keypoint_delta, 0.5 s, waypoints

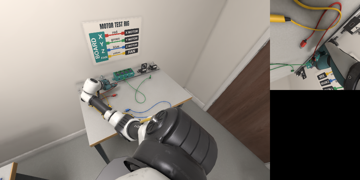R -133 564 595, 78 26 57, -56 69 46, 1, tips 15 36 124, 16 59 125, 7 45 65, -10 42 58, -22 41 53. Base. Head -58 45. Camera 632, 2 72 70, 100 -3 0

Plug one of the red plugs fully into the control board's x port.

R543507479443463568456466552t501507498i501494498m500500500r500500500l500500500 B500500500 E500500
